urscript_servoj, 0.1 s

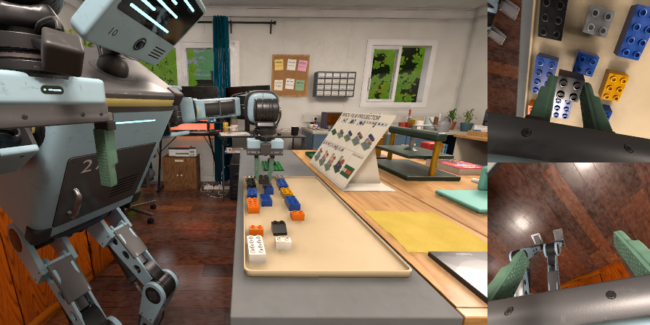R joints 149 65 -94 122 -69 101 -121, 404 -298 1002, -1 0 -100, 0 -100 0, 110. L joints 131 57 -97 119 94 -87 -4, 452 255 872, -1 0 -100, 91 41 -1, 30. Torso joints 333. Base. Camera 689 -438 1097, -39 89 -24, 91 41 1
servoj([2.6087, 1.1351, -1.6435, 2.1324, -1.1963, 1.7649, -2.1142]) # right
rq_move(0) # right
servoj([2.2794, 0.9872, -1.7006, 2.0790, 1.6459, -1.5258, -0.0624]) # left
rq_move(185) # left
set_torso([0.333])
set_base([0.000, 0.000, 0.0000])

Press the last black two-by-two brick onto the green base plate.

servoj([2.6023, 1.1359, -1.6477, 2.1352, -1.2016, 1.7601, -2.1138]) # right
servoj([2.2681, 1.1335, -1.6963, 2.1012, 1.6299, -1.5484, -0.1839]) # left
rq_move(254) # left
set_torso([0.336])
set_base([0.000, 0.000, 0.0001])
